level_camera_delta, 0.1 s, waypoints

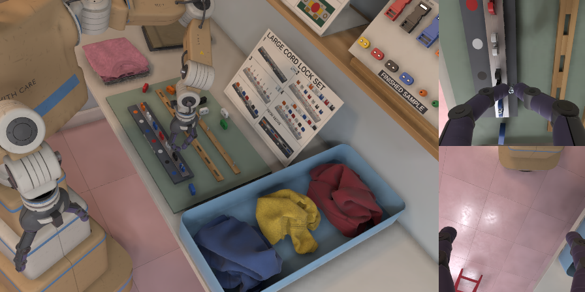R -211 803 413, 0 100 0, 63 0 77, 126, tips 0 -74 146, 0 74 147. L 31 1074 910, 0 100 0, 85 0 52, 3, tips 0 10 146, 0 -10 146. Base. Camera 1153, 11 75 65, 99 -14 0

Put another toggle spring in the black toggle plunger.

R500500500500500500500 L488503492496500504497t500499499i500502499 B500500499
